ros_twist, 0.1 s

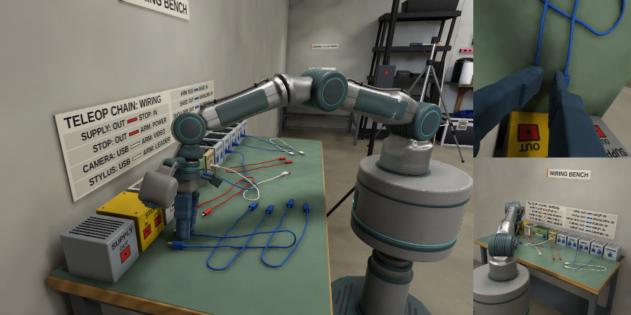R 480 667 846, -8 26 -96, -28 92 27, 14. Base. Camera 93 1097 1239, 46 -82 -34, -87 -49 0

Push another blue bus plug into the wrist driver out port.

twist: {linear: {x: -0.001, y: 0.003, z: 0.017}, angular: {x: 0.00, y: 0.00, z: 0.00}}
gripper: {position: 0.014}
cmd_vel: {linear: {x: 0.000, y: 0.000}, angular: {z: 0.00}}
